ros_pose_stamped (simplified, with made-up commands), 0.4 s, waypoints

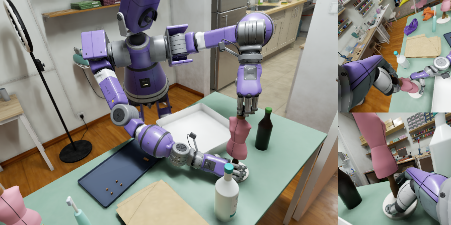R 539 299 32, -23 82 -52, 88 40 25, 63, tips 16 9 124, 21 87 125, 4 87 125, -13 87 122. L 544 293 296, -17 7 -98, -93 33 18, 18, tips 15 -30 124, 21 -63 125, 4 -64 125, -13 -59 122. Base. Camera 1063 21 661, -83 7 -55, 15 99 -9
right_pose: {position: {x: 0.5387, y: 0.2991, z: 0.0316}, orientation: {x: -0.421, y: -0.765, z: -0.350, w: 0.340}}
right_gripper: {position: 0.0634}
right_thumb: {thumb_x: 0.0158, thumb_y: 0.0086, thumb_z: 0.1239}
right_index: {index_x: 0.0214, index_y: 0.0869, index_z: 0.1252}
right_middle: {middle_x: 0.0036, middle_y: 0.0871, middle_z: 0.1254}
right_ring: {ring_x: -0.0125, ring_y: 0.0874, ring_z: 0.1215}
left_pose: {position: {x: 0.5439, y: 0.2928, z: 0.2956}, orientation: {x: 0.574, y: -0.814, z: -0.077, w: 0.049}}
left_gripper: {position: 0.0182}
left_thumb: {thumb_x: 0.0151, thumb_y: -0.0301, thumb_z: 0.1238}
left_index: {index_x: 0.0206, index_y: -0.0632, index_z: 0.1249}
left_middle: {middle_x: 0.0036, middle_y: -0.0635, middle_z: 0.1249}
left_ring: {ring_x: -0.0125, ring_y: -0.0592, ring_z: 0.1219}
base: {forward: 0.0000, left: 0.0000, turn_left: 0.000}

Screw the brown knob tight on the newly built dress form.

right_pose: {position: {x: 0.5383, y: 0.2970, z: 0.0226}, orientation: {x: -0.419, y: -0.769, z: -0.351, w: 0.331}}
right_gripper: {position: 0.0685}
right_thumb: {thumb_x: -0.0022, thumb_y: 0.0037, thumb_z: 0.1209}
right_index: {index_x: 0.0214, index_y: 0.0871, index_z: 0.1252}
right_middle: {middle_x: 0.0036, middle_y: 0.0873, middle_z: 0.1255}
right_ring: {ring_x: -0.0133, ring_y: 0.0872, ring_z: 0.1218}
left_pose: {position: {x: 0.5447, y: 0.2943, z: 0.2949}, orientation: {x: 0.147, y: -0.985, z: -0.087, w: 0.015}}
left_gripper: {position: 0.0037}
left_thumb: {thumb_x: 0.0141, thumb_y: -0.0358, thumb_z: 0.1223}
left_index: {index_x: 0.0204, index_y: -0.0600, index_z: 0.1241}
left_middle: {middle_x: 0.0037, middle_y: -0.0623, middle_z: 0.1244}
left_ring: {ring_x: -0.0125, ring_y: -0.0599, ring_z: 0.1219}
base: {forward: 0.0000, left: -0.0001, turn_left: 0.000}
